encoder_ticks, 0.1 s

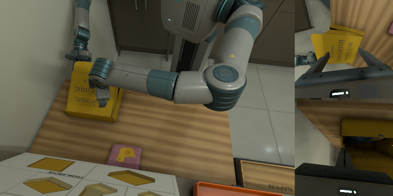R joints 37 71 -61 119 -153 22 50, 631 -301 109, 76 46 -47, -47 88 9, 3. L joints 96 17 -99 88 -71 61 27, 617 -86 201, -6 -43 -90, 62 69 -37, 120. Torso joints 703. Base. Camera 814 342 835, -41 -33 -85, -63 77 1
2472,2850,1349,3397,303,2296,2613,3,3136,2236,924,3049,1239,2737,2357,120,703,0,0,2048

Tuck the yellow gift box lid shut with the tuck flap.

2477,2851,1343,3396,311,2296,2609,5,3073,2182,975,2872,1322,2815,2146,125,703,0,0,2048
